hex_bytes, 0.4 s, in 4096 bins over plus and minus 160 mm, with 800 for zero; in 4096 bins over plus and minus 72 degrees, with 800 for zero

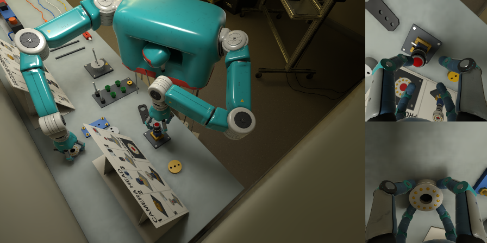R -407 904 429, -1 100 0, 98 1 21, 52, tips 0 -33 123, 32 0 123, 0 33 123, -33 0 123. L -35 785 506, -3 100 -4, 90 4 44, 59, tips 0 37 123, 36 0 122, 0 -36 123, -36 0 123. Base. Camera 920, 7 83 56, 100 -8 0

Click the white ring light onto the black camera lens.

7F87FD6B1800800800BA58008AB7C77038007928007087928FD80079F3448C575295E6F270586C800800800800800800800800800800800800800800800
